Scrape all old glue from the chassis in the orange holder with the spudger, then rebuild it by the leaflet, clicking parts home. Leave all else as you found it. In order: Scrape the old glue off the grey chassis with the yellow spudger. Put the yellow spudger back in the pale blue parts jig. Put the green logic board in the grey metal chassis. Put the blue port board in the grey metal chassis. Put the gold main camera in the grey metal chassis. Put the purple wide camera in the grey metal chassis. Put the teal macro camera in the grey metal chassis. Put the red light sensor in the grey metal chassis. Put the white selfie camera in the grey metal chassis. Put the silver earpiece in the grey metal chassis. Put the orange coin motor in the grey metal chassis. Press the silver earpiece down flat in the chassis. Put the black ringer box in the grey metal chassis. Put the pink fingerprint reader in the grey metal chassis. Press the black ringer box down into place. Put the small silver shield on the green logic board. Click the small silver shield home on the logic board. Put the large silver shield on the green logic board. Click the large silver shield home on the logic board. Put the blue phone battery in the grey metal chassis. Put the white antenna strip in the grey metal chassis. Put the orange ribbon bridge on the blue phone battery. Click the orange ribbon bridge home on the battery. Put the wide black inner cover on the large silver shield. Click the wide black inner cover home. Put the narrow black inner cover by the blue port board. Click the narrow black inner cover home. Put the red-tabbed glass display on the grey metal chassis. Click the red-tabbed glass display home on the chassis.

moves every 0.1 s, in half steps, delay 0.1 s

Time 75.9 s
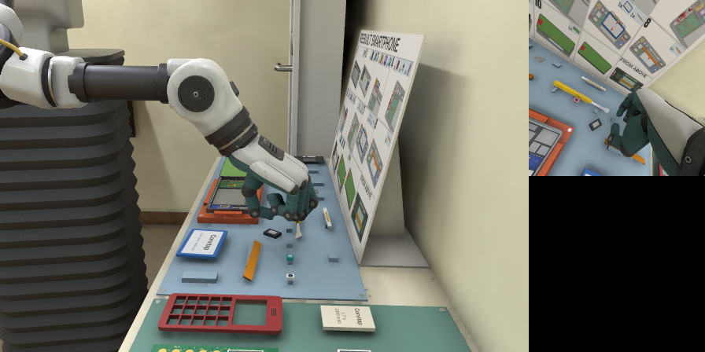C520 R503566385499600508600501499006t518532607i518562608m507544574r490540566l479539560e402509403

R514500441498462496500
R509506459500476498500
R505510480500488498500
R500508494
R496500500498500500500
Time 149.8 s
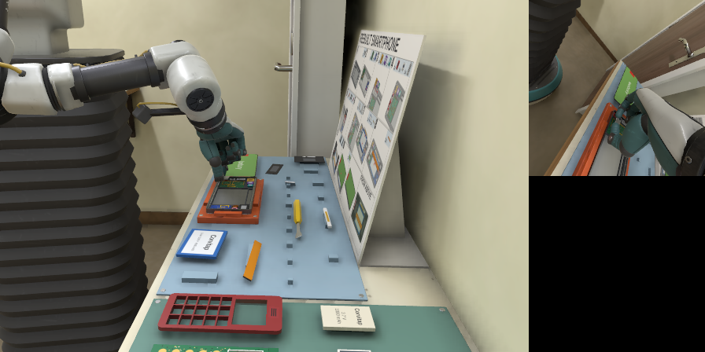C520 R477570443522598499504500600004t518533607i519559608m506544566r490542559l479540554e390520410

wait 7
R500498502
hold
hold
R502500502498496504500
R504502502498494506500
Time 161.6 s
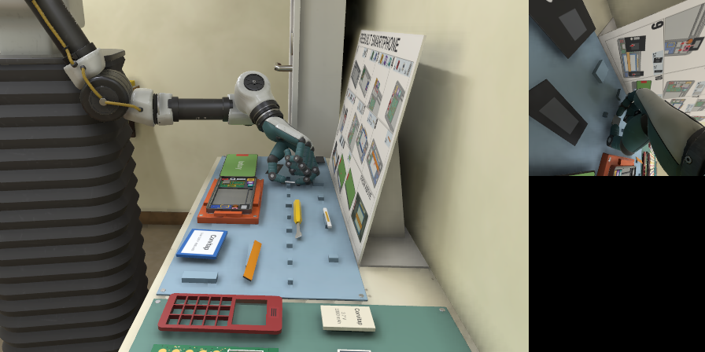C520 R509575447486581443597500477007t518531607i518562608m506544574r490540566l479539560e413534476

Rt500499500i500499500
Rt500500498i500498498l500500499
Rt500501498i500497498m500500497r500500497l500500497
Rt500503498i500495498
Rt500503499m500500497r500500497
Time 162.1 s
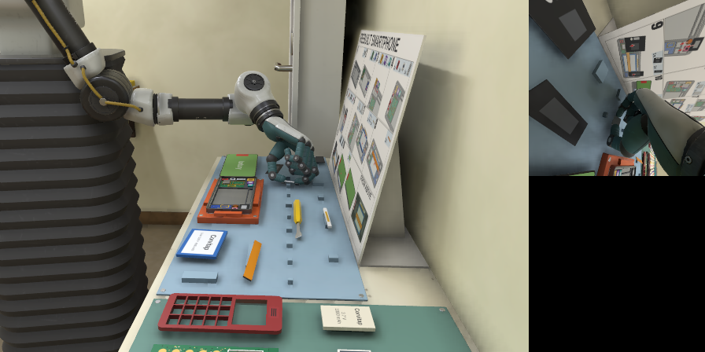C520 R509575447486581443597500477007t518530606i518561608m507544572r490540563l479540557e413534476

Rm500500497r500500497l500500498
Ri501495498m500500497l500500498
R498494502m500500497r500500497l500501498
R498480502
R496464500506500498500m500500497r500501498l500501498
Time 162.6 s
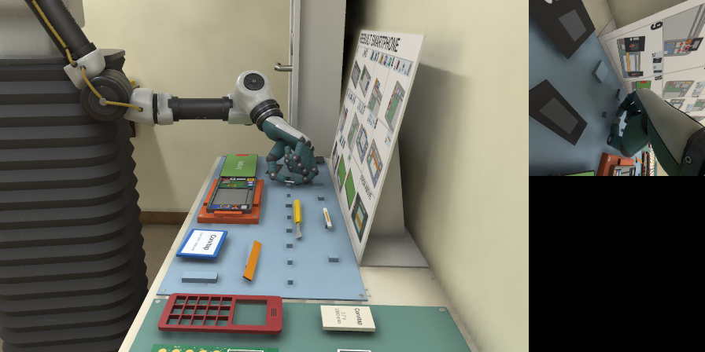C520 R509574447486581443597501477007t518531607i518561608m507544568r490540560l479540554e413534476

R482452493524496494500
R463450486542492491500
R445462483554488491500
R435480482558486490500
R431492480560486490500
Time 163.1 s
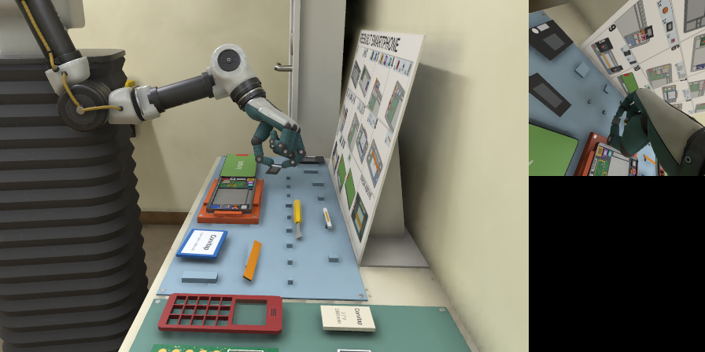C520 R499565445496597476599500485007t518531607i518561608m507544565r491541558l478541553e401539462

R431496480560488492500
R435502484554488495500
R441512488546490497500
R459520493530494500500
R482524497
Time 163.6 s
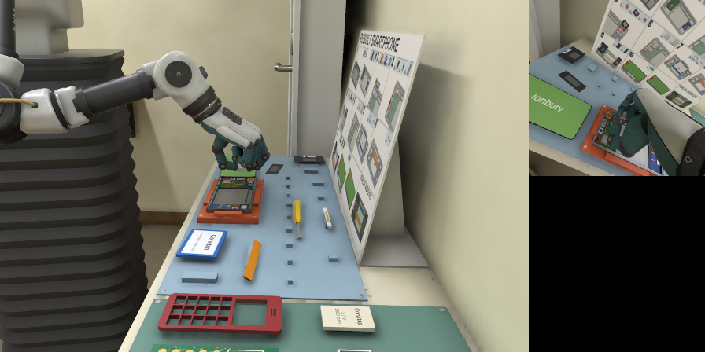C520 R484567442501599517600500495007t518531607i518561608m507544565r491541558l478541553e382533429

R498520502504502500500
hold
hold
hold
hold
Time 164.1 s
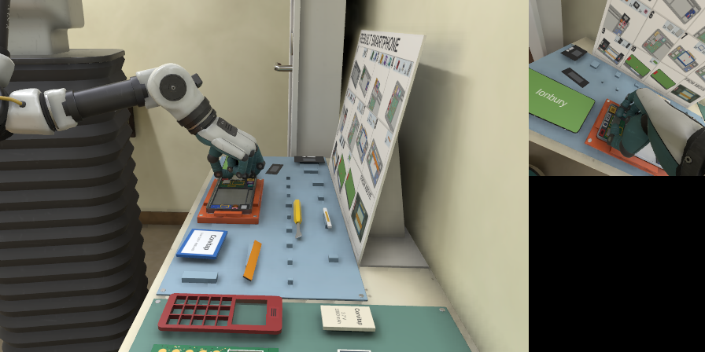C520 R483570443501598520600500495007t518531607i518561608m507544565r490541558l478541553e379531425

hold
hold
R502498502
hold
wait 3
Rt498502499i501495497r499501500
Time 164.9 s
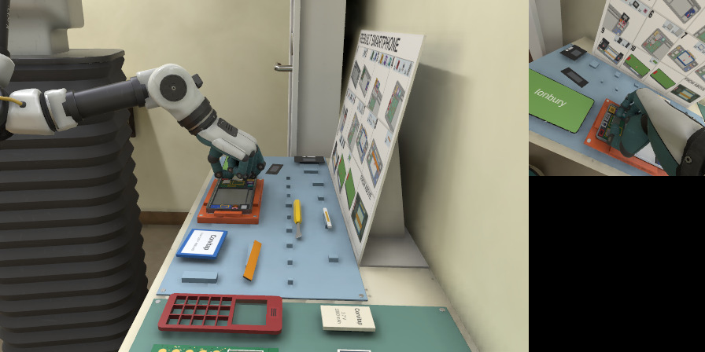C520 R484570442501598520600500495007t518531607i518561608m507544565r490541558l478541553e379531425

hold
hold
R502498502500496500500
R502502502500492500500
R500502502500492500500
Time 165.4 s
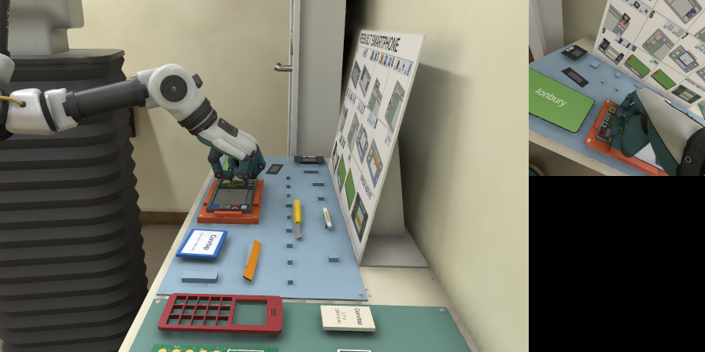C520 R484570442500598520600500498007t517531607i518561608m507544565r490542558l478541553e380531424

R500502504500494500500
R500500502
hold
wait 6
Rt500501499i501497499
Rt499500500i500499500
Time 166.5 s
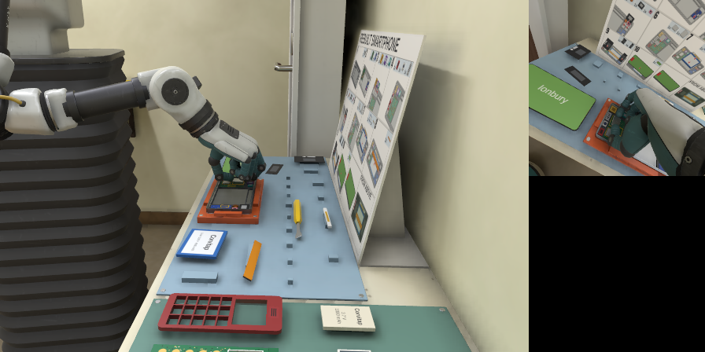C520 R484571443500598520600500500007t517531607i518561608m507544565r490542558l478541553e380531424

Rt500498500i500502500
Rt500496501i499504500
Rt500497500m500500501r500500501l500500501
Rt500499500m500500505r500500502l500500502
Rt500501499i500501499m500500506l500500503
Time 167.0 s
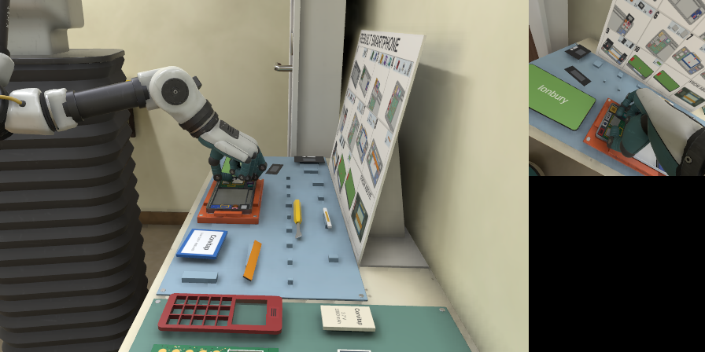C520 R484571443500598520600500500012t517528608i518564608m507544565r490542559l478541553e380531424

Rm500500506r500500502l501498505
Rm500500504r500500502l501498503
Rm500500503r500500502l501499503
Rr500500502
Rr500500502
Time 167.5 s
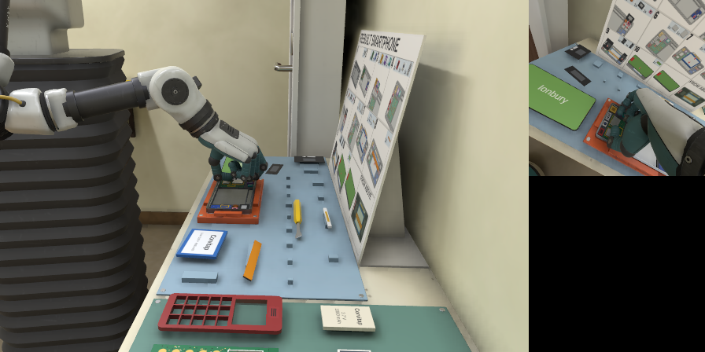C520 R484571443500598520600500500011t517528607i518565607m507544574r490542563l479539559e380531424

Rr500500502l500500501
R496494502498500502500
R492490503494500504500r500499501
R488488501487498511500r500499501
R482492501475498520500
R480496503473498524500r500499501
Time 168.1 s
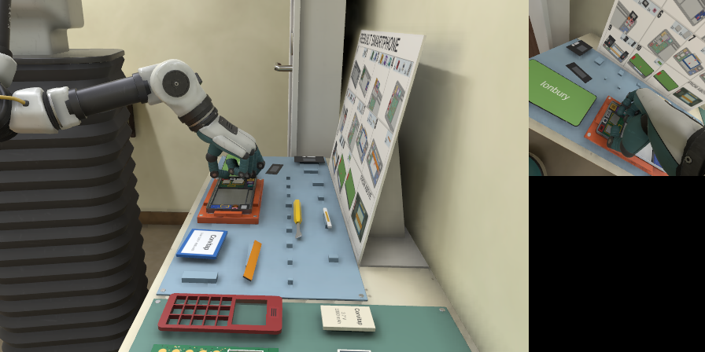C520 R481570442492599510600508501011t517528607i518565607m507544574r490541565l478539560e382533428

R484498503479498519500
R488500501487498511500
hold
R498504502
R500510502
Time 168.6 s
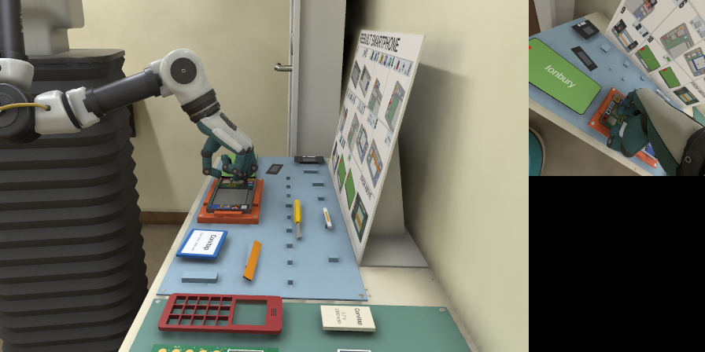C520 R478570442483598500598517500011t517528607i518565607m507544574r490540566l479539560e385536435

R500512502
R498516502
R498518502i499502503
R496518502
Ri499504505
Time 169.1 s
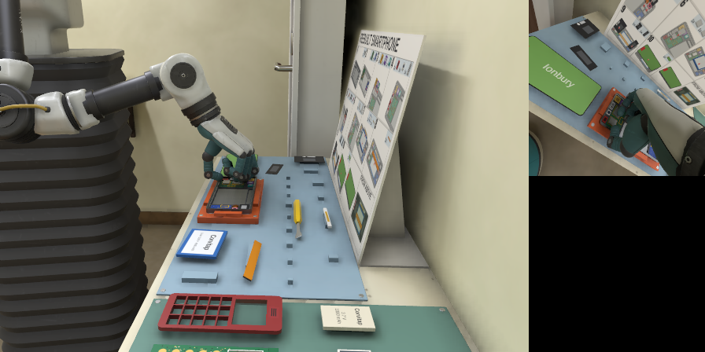C520 R479572441485599500599515500009t517529607i518562604m507544574r490540566l479539560e384536436

Ri498506506
hold
Ri498507507
R494518502i498508507
Ri498509508
hold
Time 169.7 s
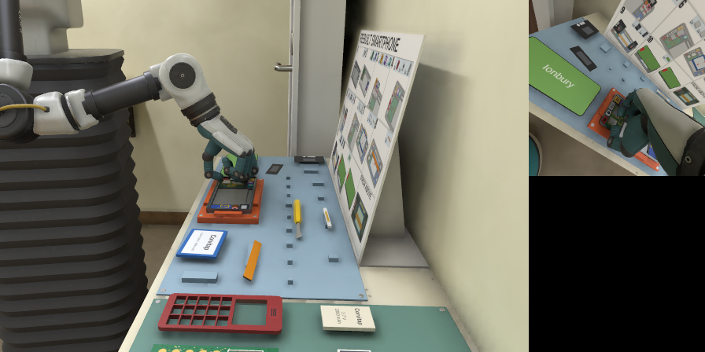C520 R479571442485599500599515500009t517529607i518562606m507544574r490540566l479539560e384536435

Ri498510508
Ri497511507
Ri497512507
R494520502i497513507
R494506502
R494486500i497514508
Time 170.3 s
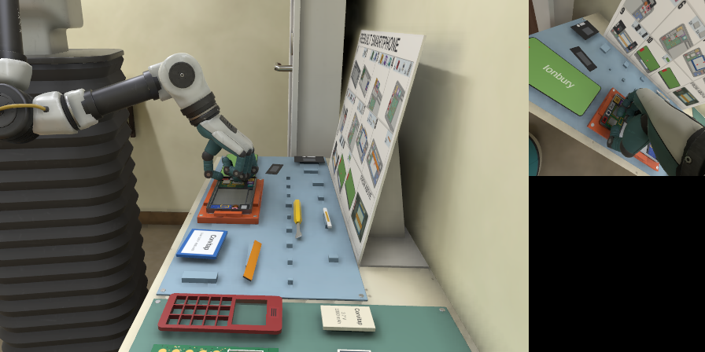C520 R478571442485599500599515500010t517529607i518563607m507544574r490540566l479539560e384536435

R495462482498500494500
R496440462499500480500i499508503
R491448452500500476500i501495497
R491476452501500482500i502491494
R494494470501500490500i502491495
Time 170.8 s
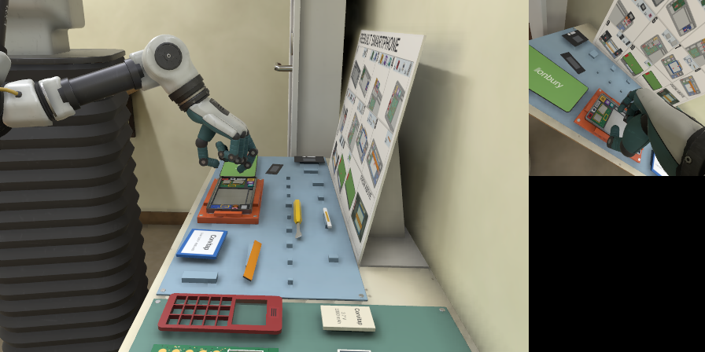C520 R478562435495600499600505500016t517528607i516575613m507544574r490540566l479539560e378527418

R499498492i501495497
hold
hold
R500498502
hold
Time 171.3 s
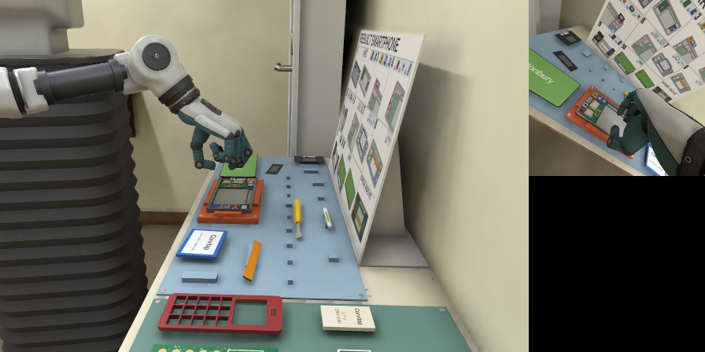C520 R477561431500600500600500500011t517529607i517565608m507544574r490540566l479539560e375520410

Ri500501501
Rt501496506i499507509m499500509
Rt501482516i500521517m498506528
Rt500469517i504533515m499532546
Rt500466509i506529506m499554539
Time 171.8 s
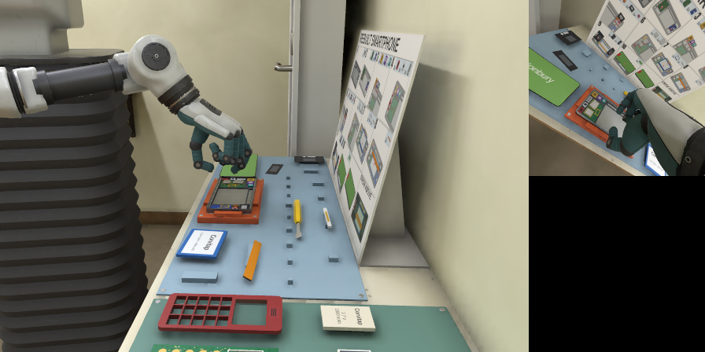C520 R477561430500600500600500500021t518523614i516575619m506543586r490540566l479539560e375520409

Rt498478501i506514500m501550521
Rt498489498i503506498m502530503
Rm501515500
Ri501503499
hold
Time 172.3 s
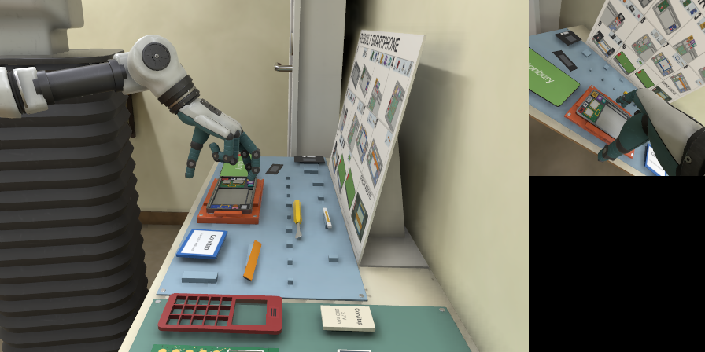C520 R477561430500600500600500500096t516488623i523602626m506604625r490540566l479539560e375520410

hold
R499498488498510500500t500508502i500495501m501495500
R498498472498522500500i500495501
R497498456500538500500t499506501i500496500
R497498446500552500500i500501499m500495500
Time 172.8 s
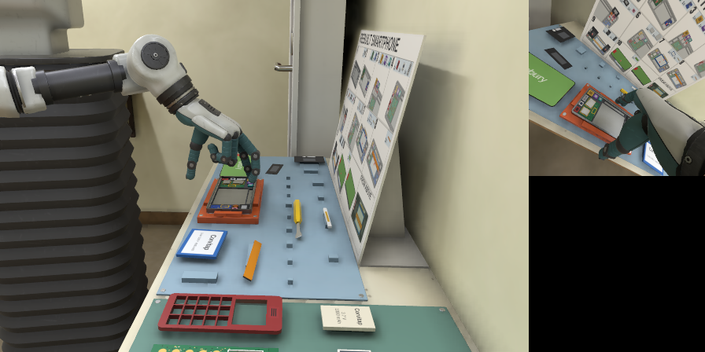C520 R477561427500600500600500493092t516494624i523598627m507602625r490540566l479539560e375519408

R496498444500560500500
R497498446500564500500i500504498
R497496448498566500500
R497496448498568500500
R497498450500568500500t500503501i501507498m500499500
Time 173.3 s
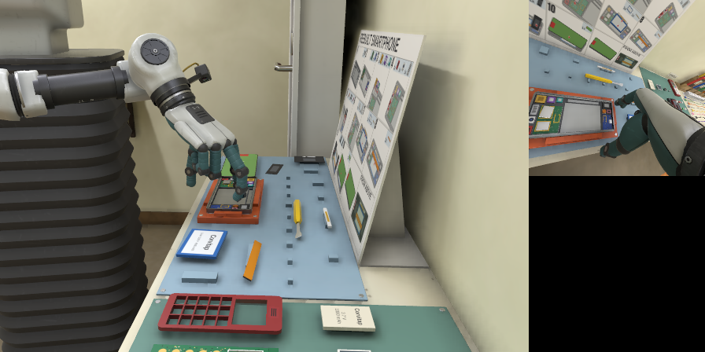C520 R476561411500600500578500437086t515496624i523595627m507598625r490540566l479539560e378522411

R497498450500566502500t500507501i501506499m500497500r500500497l500500498
R497498448498566502500t500499500i501503498m500501500r500501500l501500500
R497498446498566502500t500497499i500501499m500501500r500500501
R496498444498566500500l500500501
R496498444500564500500i500499500
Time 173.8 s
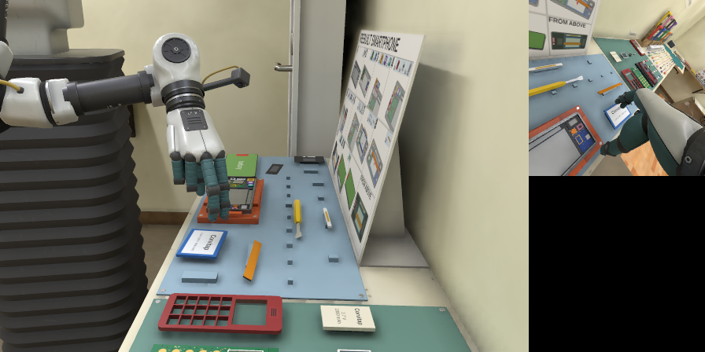C520 R475561396500600501526501404087t515497625i524599626m507597625r490540566l479539560e389525416

R497506450500554500500
R497514458498544500500
R496522476498526502500
R497522492
R498514500500502500500
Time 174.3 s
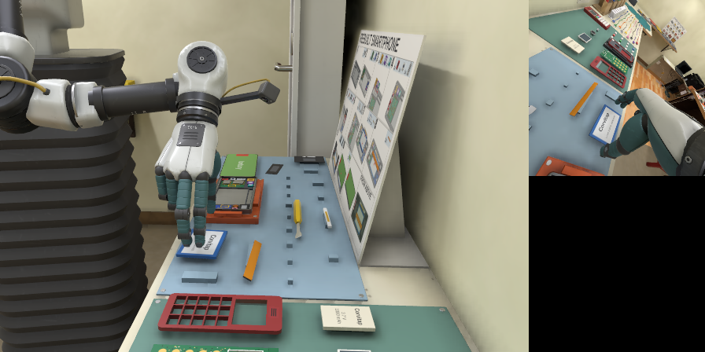C520 R474565385499600500487500401087t515496624i524598626m507597625r490540566l478539560e397525418

hold
hold
hold
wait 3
R500506502
R502514500498498498500
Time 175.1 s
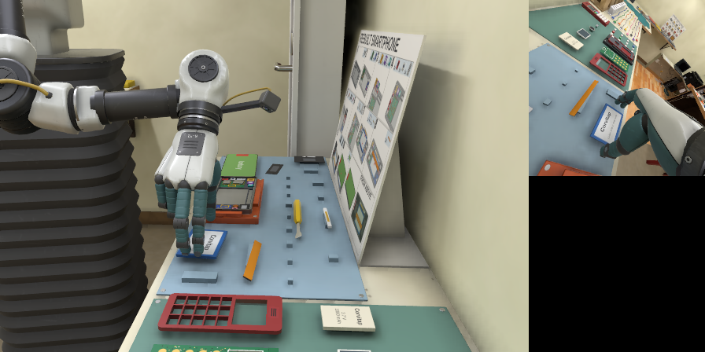C520 R474568385500600501487500401087t515496624i524598626m507597625r490540566l478539560e397525419

R502514500
R500508500
R500504502
R500504502
hold
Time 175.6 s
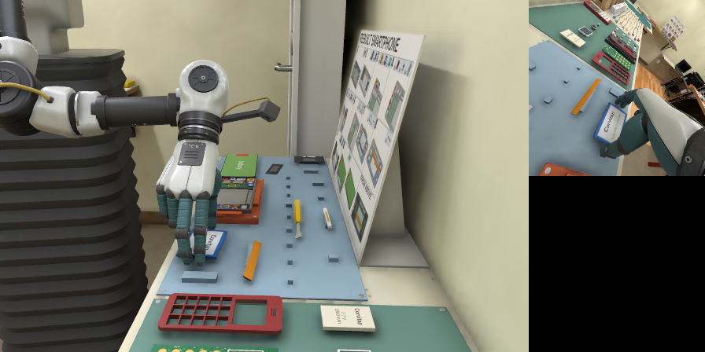C520 R474571385500600500488500401087t515496624i524598626m507597625r490540566l478539560e396526420

Rt500506500i500496500m500495500
hold
Rt500505500m500495500
Rt500505500i500497500m500495500
Rt500505500i500497500m500495500
Rt500501500i500497500m500501500
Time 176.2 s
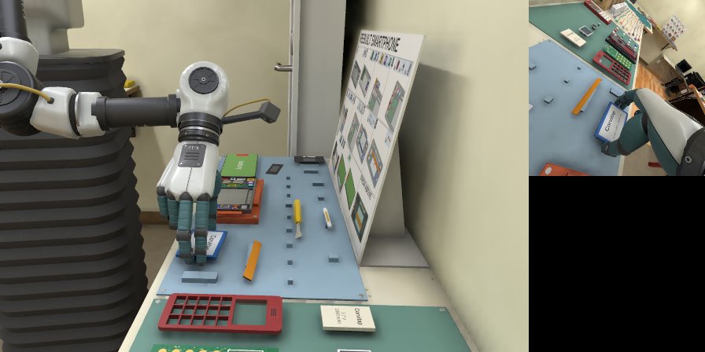C520 R474571385500600500488500401076t515501624i524592626m506592626r490540566l478539560e396526420

Rt500504501i500501500m500499500r500500499
Rt500506501i500501500m500498500r500500498l501500498
Rr500500497
Ri500498500r500500497l501500497
Rt500504500m500497500r500500497
Rr500501498l500501498
hold
R498494502
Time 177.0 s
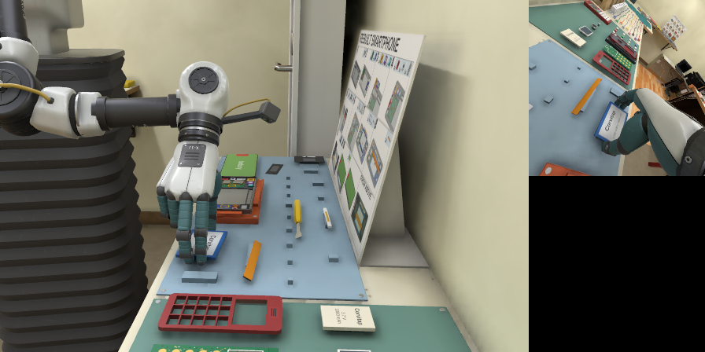C520 R474571385500600500488500401075t515503624i524593626m507592626r490540562l479540556e396526420

R498480502
R501464508
R506456534500498500500
R512458567500496500500
R516472597500494500500
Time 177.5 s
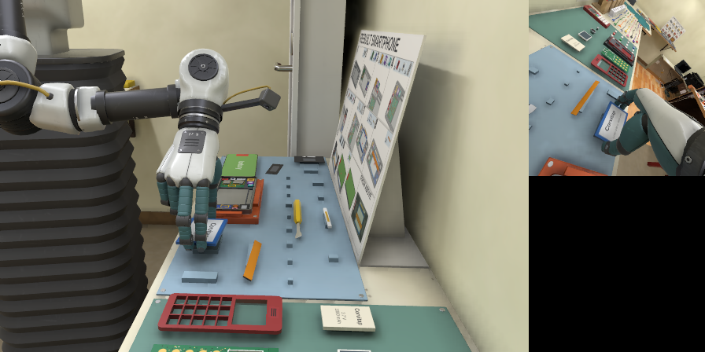C520 R475564389501600500489500401075t515503624i524593626m507592626r490541561l479540556e398527422

R519488613500494500500
R521496617500494500500
R521498613500494500500
R516502597
R511508577500496500500
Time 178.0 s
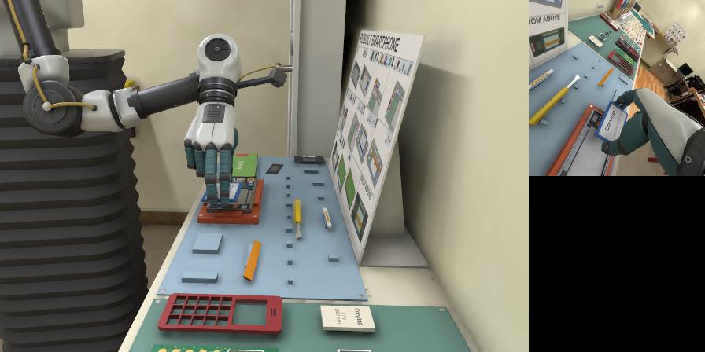C520 R480562418501600500494500400075t515502624i524593626m507592626r490541561l479540556e404536450

R507516546
R503520522
R500512506
hold
R498498502
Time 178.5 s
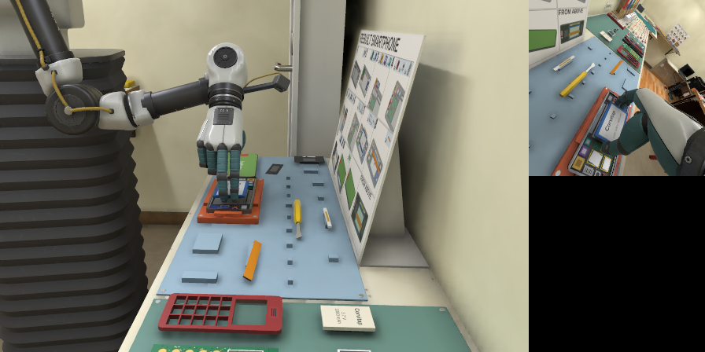C520 R482566427500600500496500400075t515502624i524593626m507592626r490541561l479540556e404537457

hold
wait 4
R498494502
hold
R498496502
hold
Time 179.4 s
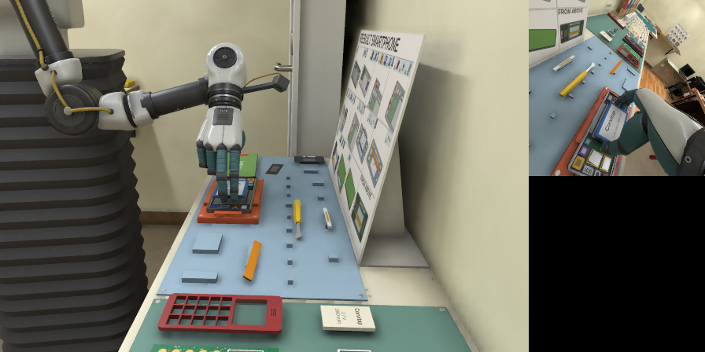C520 R482566427501600500496500400075t515502624i524593626m507592626r490541561l479540556e404537457

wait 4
R498500500502500502500
R498504500502500504500
hold
hold
hold
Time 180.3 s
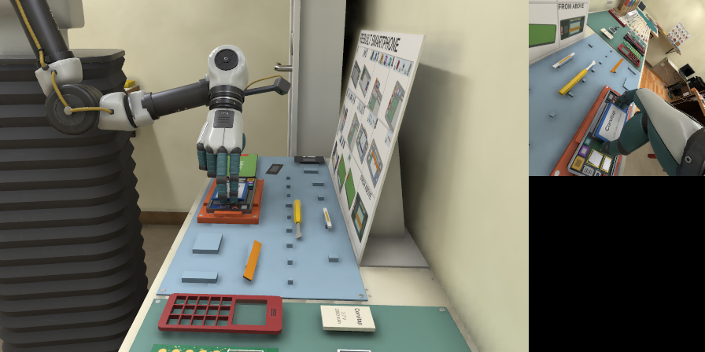C520 R481567427499600501496501400075t515502624i524593626m507592626r490541561l479540556e405537457

Rt500502500i500499500m500498500
Rt501500500i500499500m500499500
Rt500498500i500502500m500502500
Rt500497500i500504500m500504500
hold
Rt500497500i500501500m500502500r500500502l500500501
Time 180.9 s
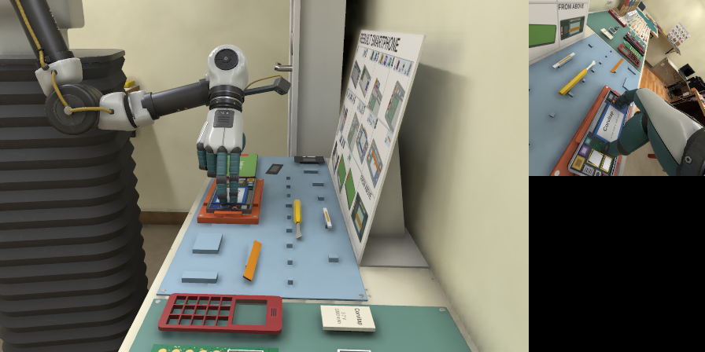C520 R481567427499600501496501400081t515500624i524596626m507595626r490541561l479540556e405537457

Rl500499502
Rr500500502l500499503
Rr500500502
Rr500500502
Rr500500502l501500501
R500490502
R500478502l500500501
R514470495
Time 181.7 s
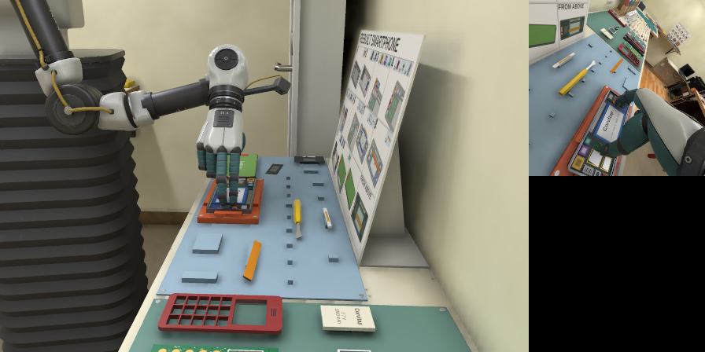C520 R482566427499600501496501400084t515497624i524596626m507596626r490540566l479539559e405537456

R537472484
R547478477498500500500
R543488479498500498500
R527496488
hold
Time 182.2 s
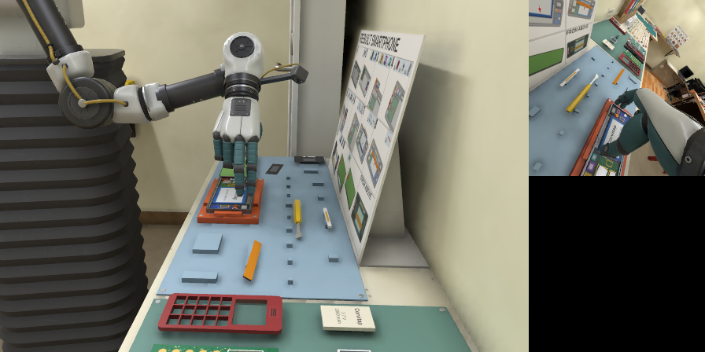C520 R491562422499600500496500400084t515497624i524596626m507596626r490541566l478539560e415533454

hold
hold
R498496500
hold
Rt500499500i499502500m499494499
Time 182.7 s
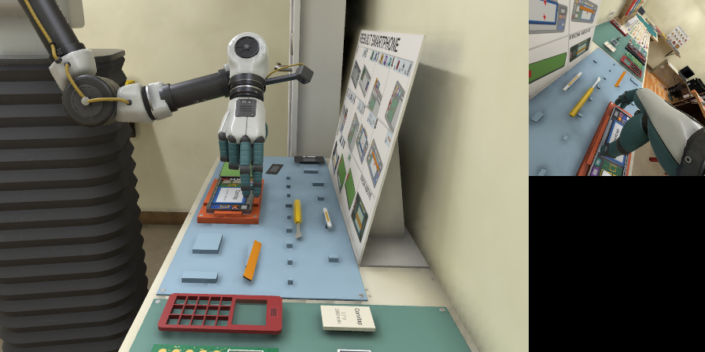C520 R491561422500600500496500400084t515497624i524596626m507596626r490541566l478539560e415533454

Rt500496500i496505500m498472491
Rt500493499i493508499m499457474
Rt500493499i493507498m501458455
Rt500495499
Rm500492478
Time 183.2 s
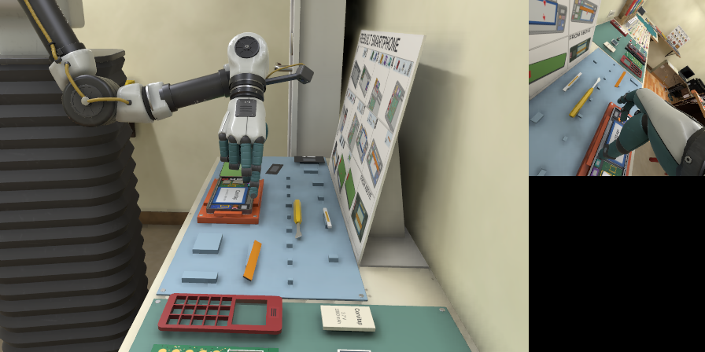C520 R492561422500600500496500400071t515489623i517604624m505547589r490541566l478539560e415533454

Rm501499491
hold
hold
hold
R500496502t500501500i500498501
R512496495500500498500t500511501i500489502
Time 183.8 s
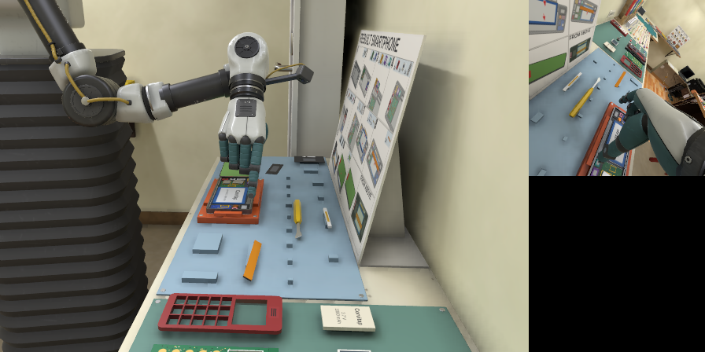C520 R492561422500600500496500400072t515488623i515606624m507544574r490541566l478539560e415533454

R529496486500498494500t500509501
R554498473499498486500t500507501
R576498461499498478500t500503500
R587496454498498472500t500506501i500496501m500500498r500500498l501500498
R589498454498498470500t500502500i500498500m500500499r500499500l501500500
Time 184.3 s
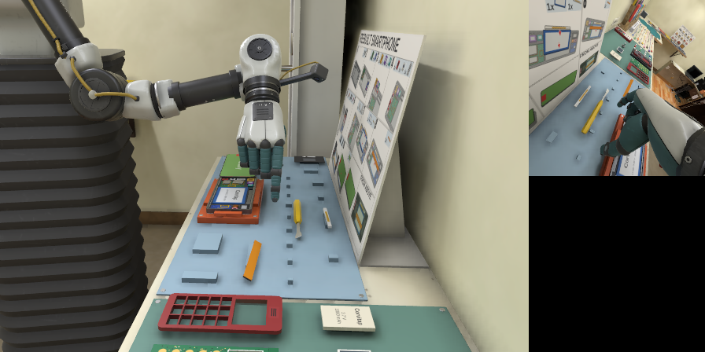C520 R506562415511599499497500400055t515499624i516594626m507544574r490541566l478539560e423528450

R576506461500498474500t500503500i500496500m500500498r500500498l500500498
R556516472501498482500t500501500i500501500m500500501r500500501l500500501
R529522484499500490500t500498500i500502500
R508520496
R498512502
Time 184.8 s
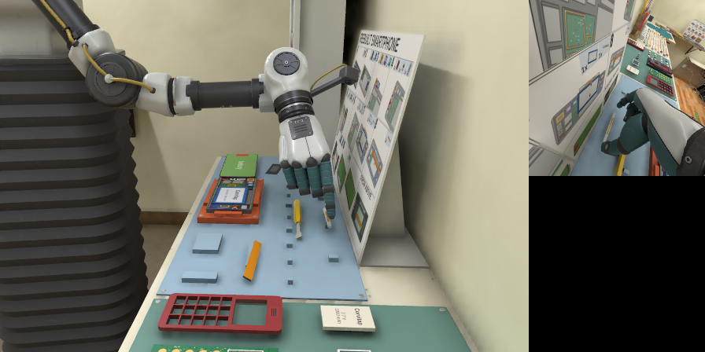C520 R522566407526596500498500400053t515501625i516593626m507544574r490540566l479539560e429523449

hold
hold
hold
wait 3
R498506500500498498500
R498514500
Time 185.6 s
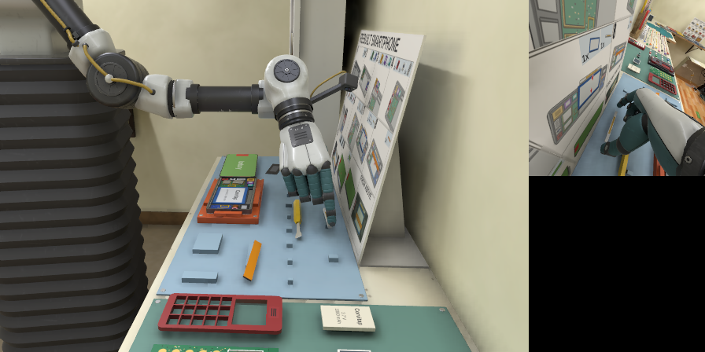C520 R522567407527596500498500400054t515500625i516593626m507544574r490540566l479539560e429523449

R498512500
R498506502
R498502502
R498502502
R498500500
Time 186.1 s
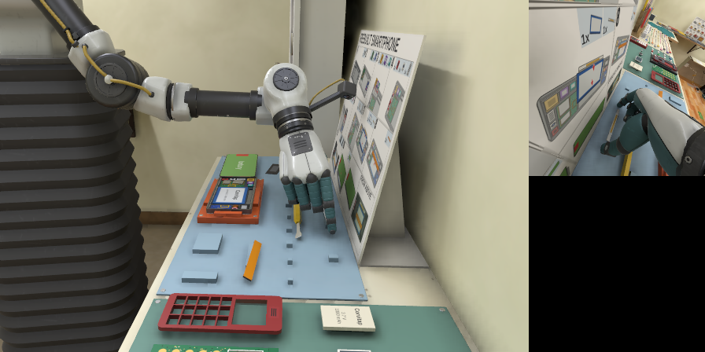C520 R522571407528596500499500400054t515500625i516593626m507544574r490540566l479539560e429523449

Rt500504500i500497500
hold
hold
Rt500503500i500497500
Rt500503500
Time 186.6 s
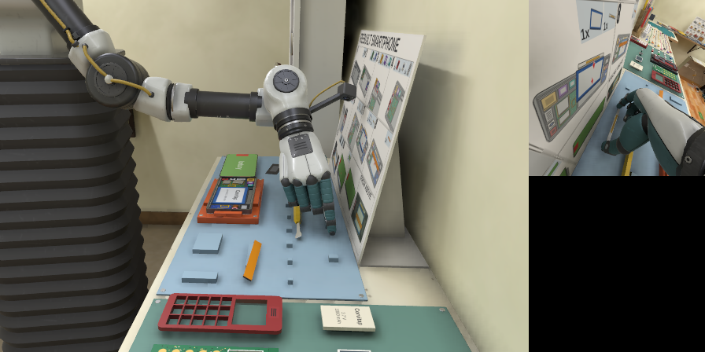C520 R522571407528596500499500400048t515504625i516590626m507544574r490540566l479539560e429523449

Rt500503500
Rt500503500i500497500
Rt500499500i500501500
Rt500503500i500498500m500500498r500500498l500500498
Rm500500497r500500497
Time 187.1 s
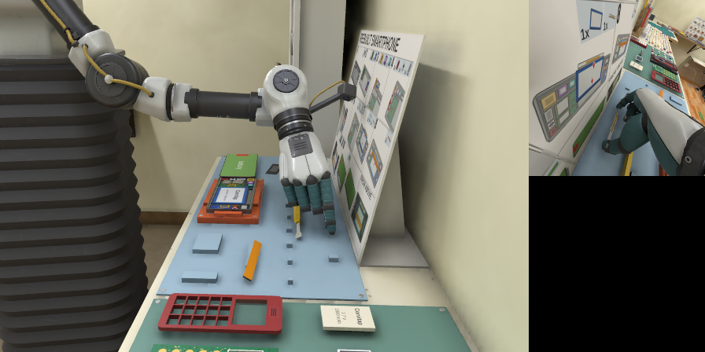C520 R522571407528596500499500400046t515505625i516589626m507544574r490540566l479539559e429523449

Rm500500497l501500497
Rt500503500i500497500m500500497r500500497
Rm500500497r500501498l500501498
Rt500503500
Rt500504500i500497500r500501499l500501499
R498492502
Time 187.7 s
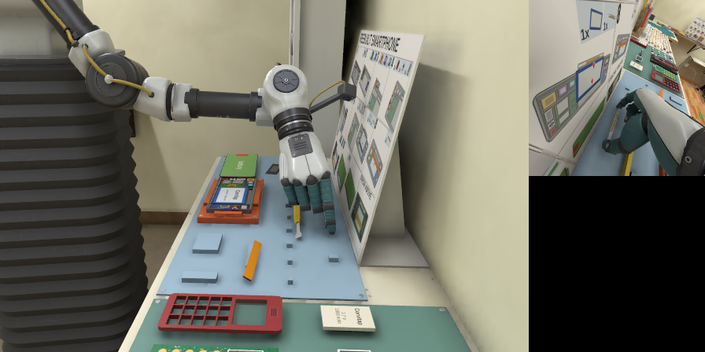C520 R522571407528596500499500400045t515506625i516588626m507544568r490541561l479540555e429523449

R498480502i500496500
R494466504
R475456516
R452454529498502500500
R427470545
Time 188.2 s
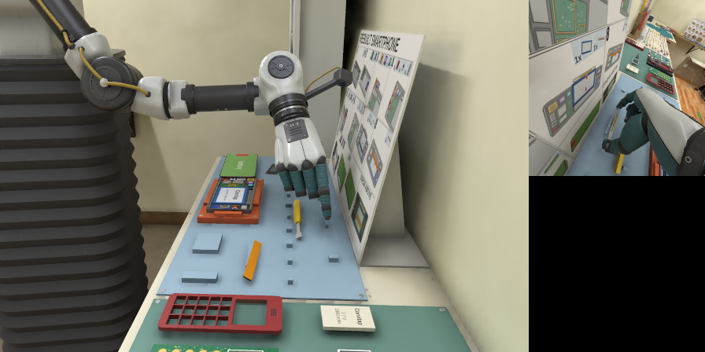C520 R517563409528596499498500400045t515506625i515588626m507544568r490541561l479540555e424527448

R409486554500504500500
R403496558
R409498556
R423504547500502502500
R440508536
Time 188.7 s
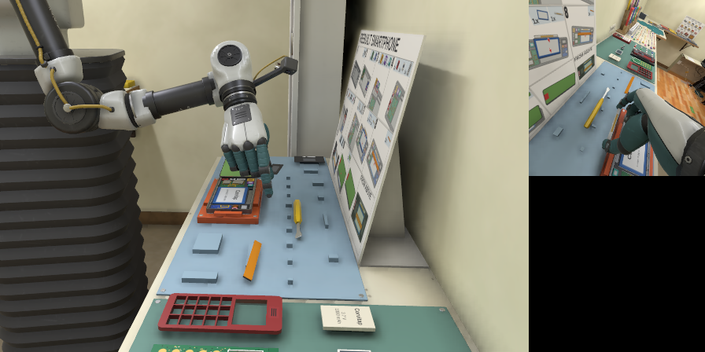C520 R494562423528596498496499400045t515506625i515588626m507544568r490541561l479540555e404537453

R463516524
R483520513
R494512504
hold
hold
